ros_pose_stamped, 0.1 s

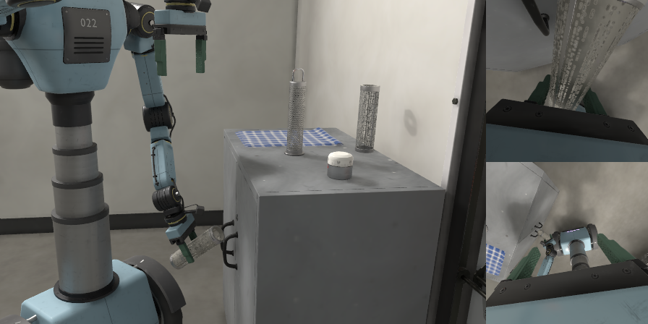R 421 14 1063, 0 0 -100, 0 -100 0, 110. L 226 254 450, 34 23 -91, 32 -94 -12, 57. Camera 1120 -702 1130, -57 78 -27, 80 60 2
right_pose: {position: {x: 0.4214, y: 0.0137, z: 1.0634}, orientation: {x: -1.000, y: 0.000, z: 0.000, w: 0.000}}
right_gripper: {position: 0.1100}
left_pose: {position: {x: 0.2260, y: 0.2537, z: 0.4500}, orientation: {x: -0.966, y: -0.149, z: -0.190, w: 0.091}}
left_gripper: {position: 0.0570}

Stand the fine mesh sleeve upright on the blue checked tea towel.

right_pose: {position: {x: 0.4214, y: 0.0139, z: 1.0634}, orientation: {x: -1.000, y: 0.000, z: 0.000, w: 0.000}}
left_pose: {position: {x: 0.2157, y: 0.2454, z: 0.4663}, orientation: {x: -0.966, y: -0.150, z: -0.191, w: 0.091}}
left_gripper: {position: 0.0494}
